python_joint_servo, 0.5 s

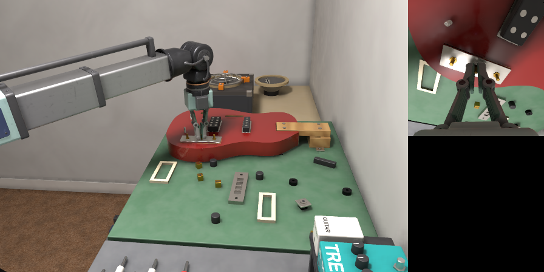R joints 43 93 150 162 0 -93 -68, 611 -528 74, 0 0 -100, 42 -91 0, 5. Torso joints 621. Base. Camera -322 -708 526, 88 16 -44, 16 -99 -5
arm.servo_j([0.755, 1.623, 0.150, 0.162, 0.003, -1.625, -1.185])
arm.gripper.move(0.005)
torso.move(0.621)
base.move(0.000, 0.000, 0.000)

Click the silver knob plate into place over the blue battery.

arm.servo_j([0.755, 1.600, 0.150, 0.163, 0.003, -1.606, -1.185])
arm.gripper.move(0.000)
